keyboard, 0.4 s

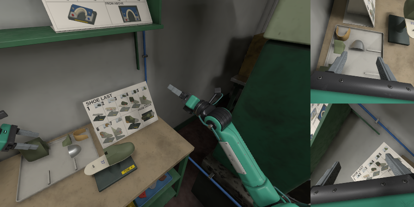R 99 323 509, -62 -7 78, 57 65 50, 110. L -555 508 379, 55 75 37, 56 0 -83, 71. Base. Head -14 37. Camera 706, 0 61 79, 100 0 0

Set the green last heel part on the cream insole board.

R> a1 f2 L> a94 f10 w14 k2 j4
